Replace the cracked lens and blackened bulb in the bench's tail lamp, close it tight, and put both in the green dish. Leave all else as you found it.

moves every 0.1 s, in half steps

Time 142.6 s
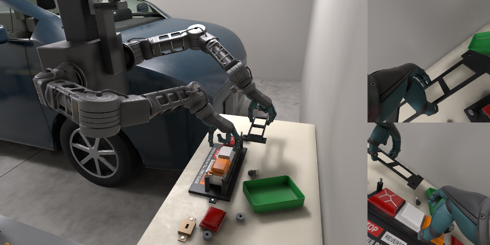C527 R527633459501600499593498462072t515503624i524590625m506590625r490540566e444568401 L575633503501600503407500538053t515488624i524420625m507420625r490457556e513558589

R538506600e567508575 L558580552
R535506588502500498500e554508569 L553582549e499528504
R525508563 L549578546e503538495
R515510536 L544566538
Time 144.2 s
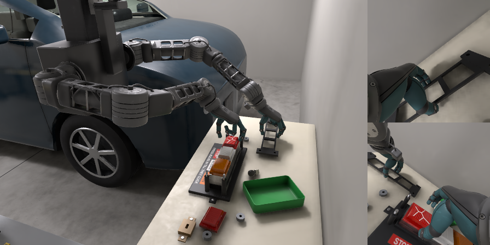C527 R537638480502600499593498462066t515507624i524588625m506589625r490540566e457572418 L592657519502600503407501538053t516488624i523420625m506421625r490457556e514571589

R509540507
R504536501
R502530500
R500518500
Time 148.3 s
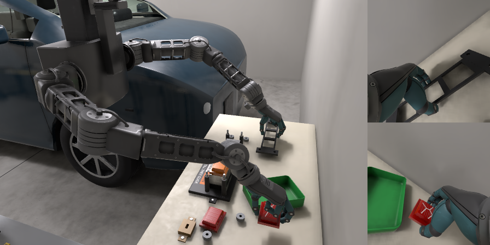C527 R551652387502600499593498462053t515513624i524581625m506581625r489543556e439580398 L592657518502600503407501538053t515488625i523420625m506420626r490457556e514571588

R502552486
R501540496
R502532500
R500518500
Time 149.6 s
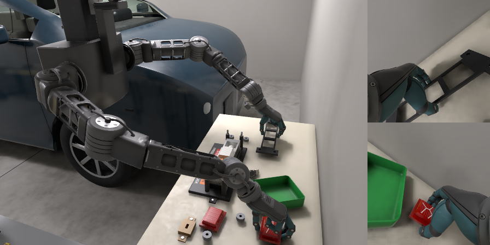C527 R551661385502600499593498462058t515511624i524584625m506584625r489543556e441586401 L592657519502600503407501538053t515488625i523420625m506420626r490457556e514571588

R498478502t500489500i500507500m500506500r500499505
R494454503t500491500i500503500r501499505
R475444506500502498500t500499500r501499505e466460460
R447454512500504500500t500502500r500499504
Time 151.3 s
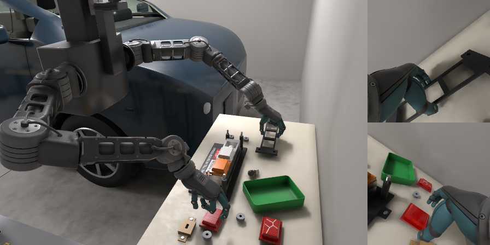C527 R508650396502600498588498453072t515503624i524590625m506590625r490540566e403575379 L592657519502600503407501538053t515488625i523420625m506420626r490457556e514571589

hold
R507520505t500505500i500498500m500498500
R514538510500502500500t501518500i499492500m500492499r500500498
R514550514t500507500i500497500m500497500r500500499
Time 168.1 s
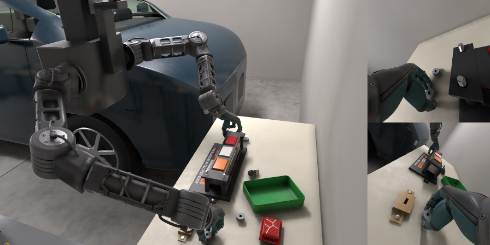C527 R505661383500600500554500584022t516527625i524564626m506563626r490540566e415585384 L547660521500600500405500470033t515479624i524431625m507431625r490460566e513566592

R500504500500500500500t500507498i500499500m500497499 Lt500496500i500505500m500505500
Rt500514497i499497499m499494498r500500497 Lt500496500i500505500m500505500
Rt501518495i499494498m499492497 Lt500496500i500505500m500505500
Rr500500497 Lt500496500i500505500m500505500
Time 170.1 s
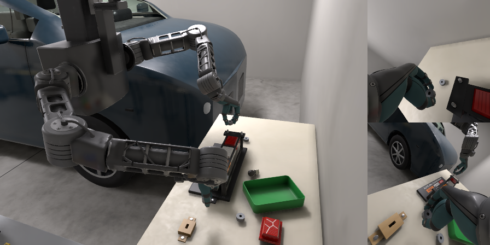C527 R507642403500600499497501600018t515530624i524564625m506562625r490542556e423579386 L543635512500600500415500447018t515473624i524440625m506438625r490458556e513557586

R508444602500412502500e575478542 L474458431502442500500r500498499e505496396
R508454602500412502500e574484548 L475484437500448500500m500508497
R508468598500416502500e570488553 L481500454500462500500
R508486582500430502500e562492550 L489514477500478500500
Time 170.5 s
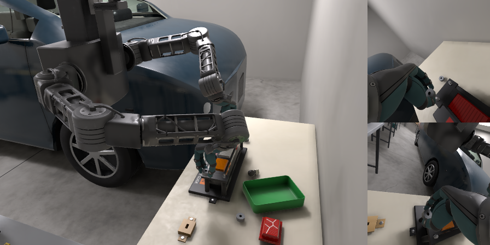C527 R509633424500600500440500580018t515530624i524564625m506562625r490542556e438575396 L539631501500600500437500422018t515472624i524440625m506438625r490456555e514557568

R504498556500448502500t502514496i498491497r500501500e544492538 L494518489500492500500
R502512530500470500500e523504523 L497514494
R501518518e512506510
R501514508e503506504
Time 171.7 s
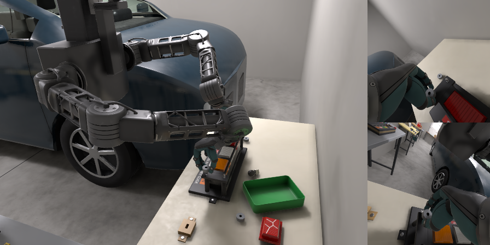C527 R509637430500600500426500568018t516529624i524564625m506561625r490543556e444576402 L539635500500600500438500421018t515472624i524440625m506438625r490456555e514560565

R500506498 L500502498
hold
R502506498 L502502498
R504506499 L502502502
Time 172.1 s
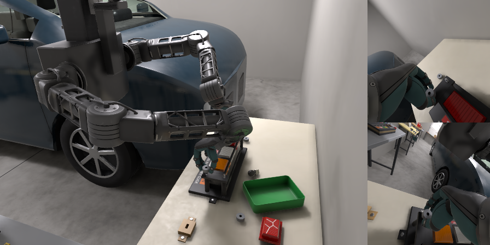C527 R509637430500600500426500568018t516530624i524564625m506561625r490543556e444576402 L539636500500600500438500421018t515472624i524440625m506438625r490456555e514560565

R505506503 L503500504
R501506504 L501500504
R499502504 L499500504
R498502500 L498502502
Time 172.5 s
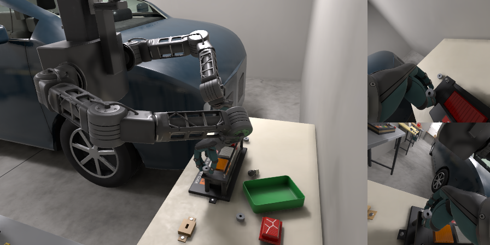C527 R509638431500600500426500568018t516529624i524564625m506561625r490543556e445577402 L539636500500600500438500421018t515472624i524440625m506438625r490456555e514560565

R498504498 L500504498
L500504498
R500502498
hold
hold
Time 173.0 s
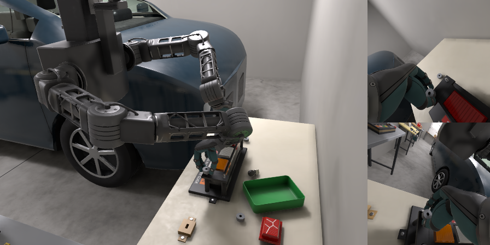C527 R509638430500600500426500568018t516529624i524564625m506561625r490543556e445577402 L539637500500600500438500421018t515472624i524440625m506438625r490456555e514561565

R500506500 L500506500
R500510500500508500500 L500510500500508500500
R498508498500544500500 L500510500500544500500
R497506496500584500500e440506450 L500504500500584500500e500474557
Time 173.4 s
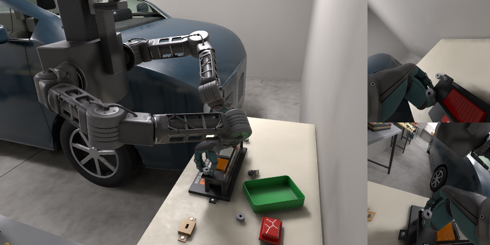C527 R509639430500600500435500576018t515530624i524564625m506561625r490543556e443578400 L539638500500600500429500429018t515472624i524440625m506439625r490456555e514561567

R497506496502606500500 L498502500500606500500
R497504496502612500500e410500436 L498502500500610500500
R497504496502612500500 L498502500500612502500
R497504496502610500500e408486450 L496502501500612502500e485490593
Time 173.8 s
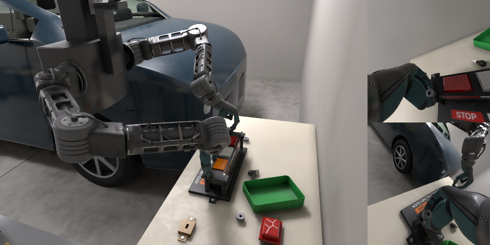C527 R509639430499600499505501600018t515530624i524564625m506562625r490543556e426578388 L539638499500600500400500498018t516473624i524440625m506439625r490456555e513556584

R497502496502604498500 L496502503500608500500
R497502496502594498500 L496502503498602500500e480494574
R498502498502586498500 L496502503498594502500
R498502498502578498500 L498502502500586502500t499487497i498508498
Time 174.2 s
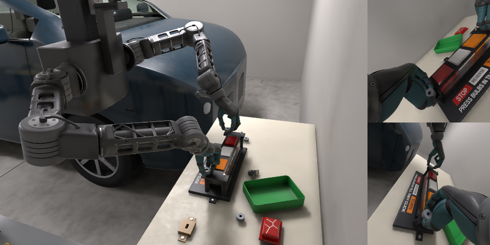C527 R509639430499600499567501574018t515530624i524564625m506561625r490543556e412574381 L539638499500600501424500565018t517472624i524439625m506438625r490456555e510554599

R498500500502568498500 L498502502500574502500e491484520
R498500500502558500500 L498502502500564502500
R500500500502554500500e493484497 L498502502498556502500
R498502500502554500500 L498502500498554500500e502540514
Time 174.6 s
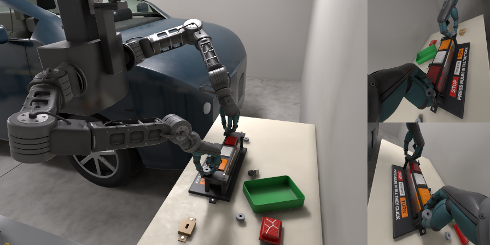C527 R509640430499600500592501538018t515530624i524564625m506561625r490543556e409570380 L539638499500600500463500593018t516472624i524439626m506438625r490456555e509553601

R498500500500556500500 L498502500498556500500e503566520
R500500502500566500500 L498502502500562502500
R500500502502576500500 L498500502500570502500
R500500502502586498500 L500500502500578500500
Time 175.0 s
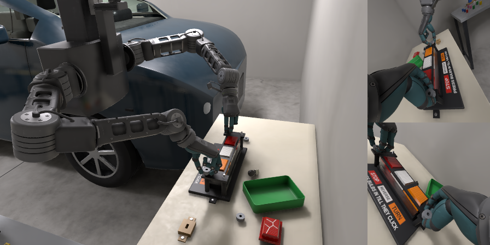C527 R509640430499600500600501493018t515530624i524564625m506561625r490543556e411571381 L539638499500600501505499600018t516472624i524440626m506438625r490456555e510565602

R500500502502594498500e555510520 L500500502498586500500
R502500502502602500500 L500500500500596500500
R502500502502608500500 L500500500500602500500e520522414
R502500502500610500500 L502500500500608500500
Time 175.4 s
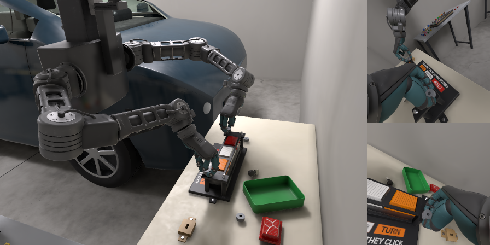C527 R509640430500600501571501429018t514529624i524563625m506561625r490543556e424574386 L538638500500600500565500576018t516472625i524440626m506439625r490456555e513572590

R502500502500612500500t504515496i498492498e587518556 L502500500500610500500e513508391
R502500502502612500500e583504559 L502500500500612500500
R502500502502604500500e572480554 L502498498500604500500t499486496e497490395
R502500502500568502500 L502498498500566500500
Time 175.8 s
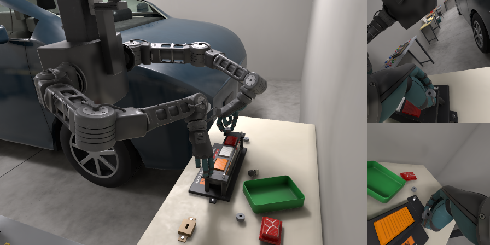C527 R508639430500600500501500400018t514529624i524563625m506561625r490543556e440575397 L538638500499600500600501509018t516473625i524440626m506439625r490456555e515573568

Re521484517 L502498498500526498500
hold
R502500500
Rt503511497i498494498m501495498 L502498498502500498500t498489497i499506498m500505498
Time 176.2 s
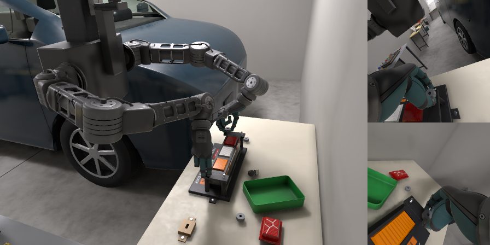C527 R508639430500600500489500401018t515529624i524563625m506561625r490543556e443573400 L538638500499600500600501497018t516472625i524440626m506439625r490456555e515573565

Rt501504499i499498499m500498499 Lt499496499i500502499m500502499
R502500500500502500500t500499500i500501500m500501500e500490500 L502500498500502498500t500501500i500499500m500499500
Rt500497500i500503500m500503500e502484502 Lt500503500i500497500m500497500
R502500500500492500500t500495500i500505500m500505500 L502500498500492500500t500505500i499495500m500495500
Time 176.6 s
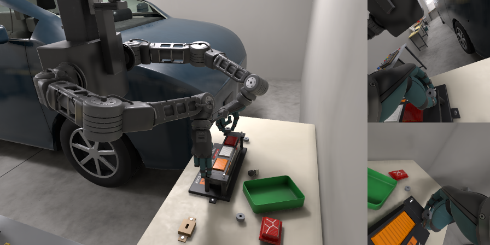C527 R509639430500600500488500401022t514527624i524566625m506563625r490543556e443571400 L539638500500600500600500496022t517474625i524438626m506437626r490456555e514572565

R502500500500454500500t501493500i500507500m500509500r500498504e479478479 L500500500502454500500t499508500i500489500m500490500r500502504
R502500500500414500500t501496500i500504500m500508500r500497506 L500500502502414500500t499503500i500490499m500493500r500503506
R498500500500394500500m500504500r500497507 L501500504500394500500t499500500i500495500r500502507e501494605
R498500500498390500500r500499506 L500500502500390500500r500501506
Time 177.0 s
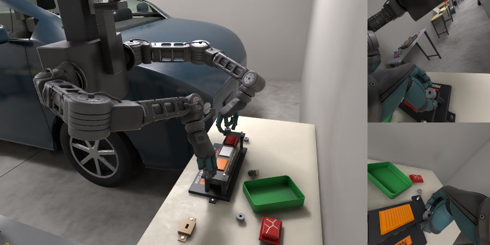C527 R509640430500600500538500407035t515522624i524571625m506572625r490540562e435567393 L539638500500600501590500544037t516479625i524427625m507429626r490459561e515572578

R500498498498390500500 L500498500500390498500i500501500
R500500498498390500500 L500502500500392500500r500500503e482478598
R498500498500396500500 L500500502498400500500
R500500498500402500500r500500501 L500500500498408500500r500500501e482460557
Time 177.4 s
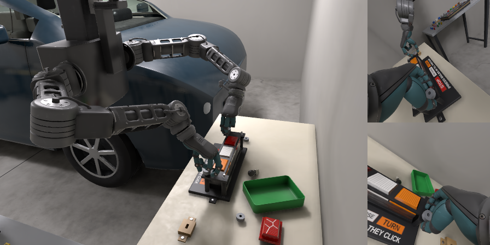C527 R509639430499600499592500461034t515522624i524571625m506572625r490540565e418565384 L539638500500600501535499594035t516478625i524428625m507428625r490459566e511568597

R502500498500412500500 L500500500500420498500
R502498498500420500500 L500500502500428498500
R500500498500430500500 L500498500500434500500e492446503
R500500498500438500500 L500500500498440502500e494460501
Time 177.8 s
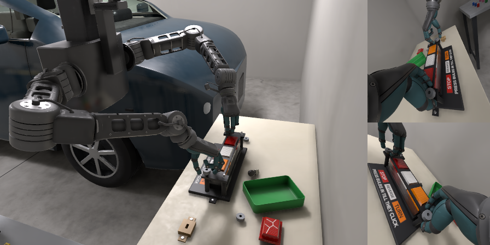C527 R509640430500600499598501518034t515522624i524571625m506572625r490540566e411564381 L539638500500600501482499598035t516478625i524428625m507428625r490459566e509558603

R502500498500442500500 L500500500500442500500e497490505
R502500500500442500500 L500502502500438500500e499516508
R500502500500438500500 L500500500500432500500
R500502500498432502500 L502498500500426498500
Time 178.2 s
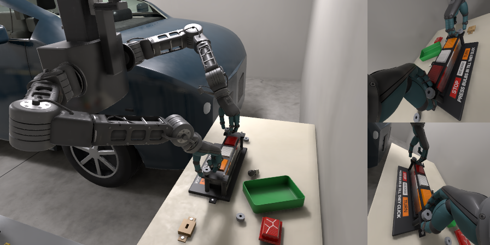C527 R509640430500600500582500557034t515522624i524571625m506572625r490540566e411565381 L538638500499600500442499582035t516478625i524428625m507428625r490459566e509558603

R500500500498424502500 L504498497500418498500
R500500500500416500500 L504498497500408498500
R500500500500410500500e556526522 L502500498500400500500e521504432
R500502500500402500500 L500500500500394500500
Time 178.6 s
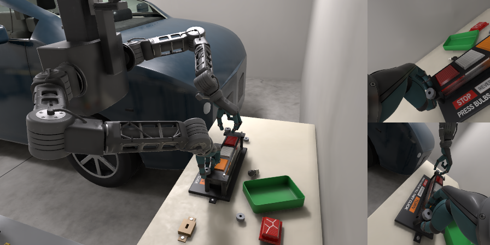C527 R509640430499600500537500593034t515522624i524571625m506572625r490540566e419571384 L539638500500600500405500532035t516478625i524428625m507428625r490459566e512560594

R502500502498394500500 L502498500500390500500e517506407
R500502502498390500500e589510554 L500500500502390500500e512506401
R498500502498388500500 L498500498502390500500e507510396
R500500500498388502500 L498500498502388500500
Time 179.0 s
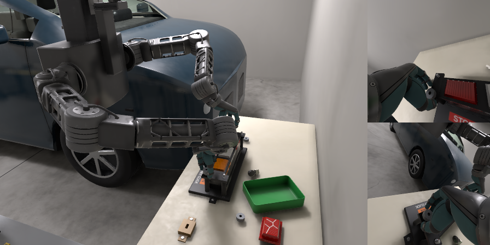C527 R509639430500600501462500592034t515522624i524571625m506572625r490540566e437573394 L539637500500600499410500455035t516478625i524428625m507428625r490459566e515562575

R500502500498406502500e569490561 L498502500502404500500e497524426
R500502502498446500500 L498502502502446500500
hold
R498500498
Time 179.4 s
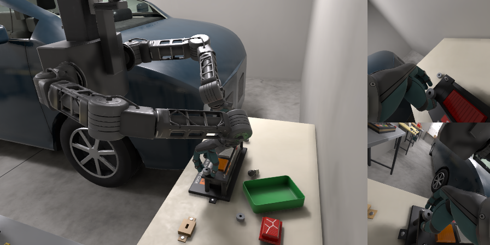C527 R509639430500600501426499568034t515522624i524571625m506572625r490540566e445572402 L539638500500600500438500421035t516478625i524428625m507428625r490459566e515565566

hold
Rt500505500i500496500m500495500 Lt499494500i500505500m500505500
hold
Rt500505500i500496500m500495500 Lt500494500i500505500m500506500
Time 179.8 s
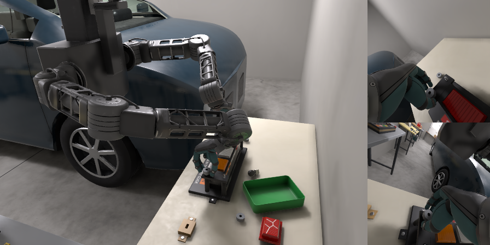C527 R509639430500600500426500568028t515525624i524568625m506568625r490540566e445572402 L539638500500600500438500421027t515474625i524432625m507432626r490459566e515565566

Rt500504500i500495500m500495500 Lt500495500i500505500m500506500
Rt500504500m500495500 Lt500498500i500505500m500506500
Rt500505500i500495500m500495500 Lt500500499i500505500m500501500
Rt500499500i500495500m501500500 Lt500497499i500501500m500502499
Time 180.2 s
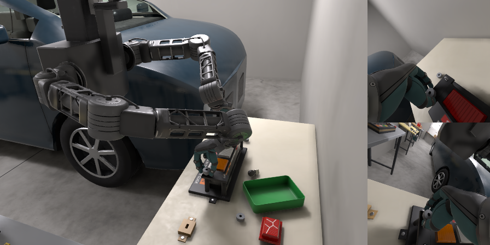C527 R509639430500600500426500568020t515528625i524564626m506564626r490540566e445572402 L539638500500600500438500422022t515473625i524437626m507436626r490459566e515565566

Rt500505499i500498500m500498499r500500499 Lt501490498i499502499m500504498r500500499
R500500500500516500500t500511497i499497499m500495498r500500497 L500500498500516500500t501485496i499504498m499507497r500500497
R502502498500556500500t500512497i499497498 L500500500500556500500t501485496i499506498
R500502498500592500500t501510497i499496498r500500497e438502444 L502500500500592502500m500508497r500500497e501472566
